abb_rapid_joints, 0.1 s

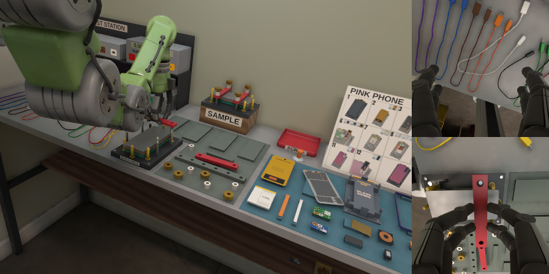R joints -24 24 24 68 111 159 127, 545 10 97, 0 0 -100, 99 13 0, 16, tips 18 -15 146, 18 17 146, -18 17 146, -18 -15 146. L joints 34 10 75 24 127 139 -147, 496 480 145, 0 0 -100, 50 -87 0, 126, tips 18 74 147, 18 -74 147, -18 -74 147, -18 74 147. Torso joints 740. Base. Camera -122 -545 498, 77 43 -46, 54 -84 11
T_ROB_R: MoveAbsJ [-24.0,24.2,24.3,68.1,110.8,158.6,127.3], vmax, fine, tool0;
T_ROB_R: g_MoveTo 16.2;
T_ROB_R: Set_thumb [18.4,-15.2,146.1];
T_ROB_R: Set_index [18.4,17.0,146.0];
T_ROB_R: Set_middle [-18.4,16.7,146.0];
T_ROB_R: Set_ring [-18.4,-15.5,146.0];
T_ROB_L: MoveAbsJ [34.2,9.6,74.8,23.8,127.1,138.5,-147.3], vmax, fine, tool0;
T_ROB_L: g_MoveTo 126.1;
T_ROB_L: Set_thumb [18.4,74.0,146.6];
T_ROB_L: Set_index [18.4,-74.1,146.5];
T_ROB_L: Set_middle [-18.4,-74.1,146.5];
T_ROB_L: Set_ring [-18.4,74.1,146.5];
Set_torso [739.9];
Set_base [0.0,0.0,0.0];

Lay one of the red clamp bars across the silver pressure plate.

T_ROB_R: MoveAbsJ [-24.0,24.4,22.5,69.1,112.2,157.0,128.7], vmax, fine, tool0;
T_ROB_R: g_MoveTo 1.4;
T_ROB_R: Set_thumb [18.4,-0.2,140.1];
T_ROB_R: Set_index [18.4,-4.8,136.1];
T_ROB_R: Set_middle [-18.4,-5.1,136.2];
T_ROB_R: Set_ring [-18.4,5.5,136.0];
Set_base [0.1,0.1,0.0];
